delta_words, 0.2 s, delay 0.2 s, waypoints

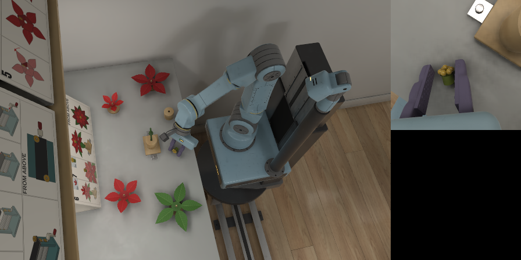R 10 1321 556, -32 82 -48, -82 0 57, 30. Camera 1337, 7 90 43, 100 -8 0

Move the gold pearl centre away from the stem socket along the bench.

R right 1 up 1 near 1 close 30
